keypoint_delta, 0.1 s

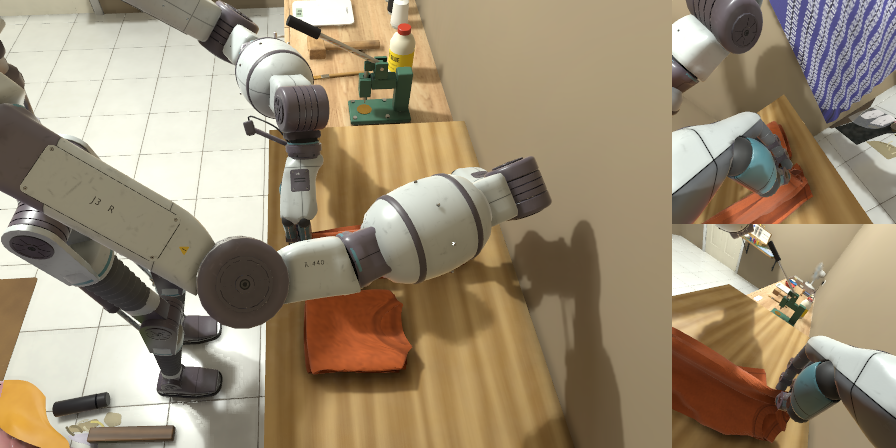R 253 805 623, -1 100 -1, -7 1 100, 0, tips 23 51 152, 30 70 154, 5 67 153. L -74 803 584, 1 100 0, -7 0 100, 0, tips 20 -54 151, 30 -70 155, 6 -63 151. Base. Camera 922, 0 80 60, 100 0 0

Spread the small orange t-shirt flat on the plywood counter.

R499506508501500500501500500t502525489i498482492m501494497 L500506507499500500499500500t505477490i499520492m500503498 B500500500
